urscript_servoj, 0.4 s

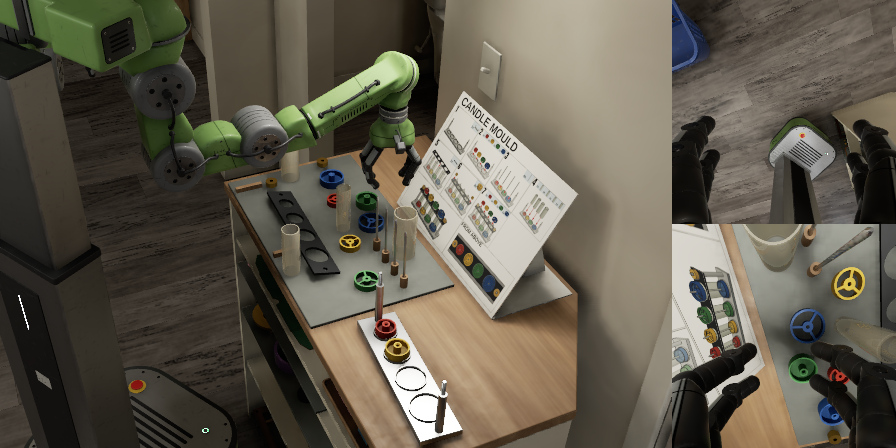R joints 29 3 75 32 121 145 -44, 497 -429 121, -2 0 -100, -73 68 2, 50, tips 18 -33 146, 18 33 146, -18 34 146, -18 -33 146. L joints 45 -22 96 43 109 161 -169, 363 479 154, 0 0 -100, 61 -79 0, 126, tips 18 74 147, 18 -74 147, -18 -74 147, -18 74 147. Torso joints 740. Base. Camera -830 -1259 1200, 64 47 -61, 59 -80 0
servoj([0.5026, 0.0552, 1.3146, 0.5591, 2.1173, 2.5362, -0.7705]) # right
rq_move(153) # right
set_thumb([0.018, -0.033, 0.146]) # right
set_index([0.018, 0.033, 0.146]) # right
set_middle([-0.018, 0.034, 0.146]) # right
set_ring([-0.018, -0.033, 0.146]) # right
servoj([0.7856, -0.3755, 1.6726, 0.7475, 1.8942, 2.8077, -2.9439]) # left
rq_move(0) # left
set_thumb([0.018, 0.074, 0.147]) # left
set_index([0.018, -0.074, 0.147]) # left
set_middle([-0.018, -0.074, 0.147]) # left
set_ring([-0.018, 0.074, 0.147]) # left
set_torso([0.740])
set_base([0.000, 0.000, 0.0000])

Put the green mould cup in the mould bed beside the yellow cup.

servoj([0.3627, -0.0236, 1.1729, 0.7445, 2.2023, 2.4374, -0.5259]) # right
rq_move(152) # right
set_ring([-0.018, -0.034, 0.146]) # right
set_base([0.000, 0.000, 0.0002])
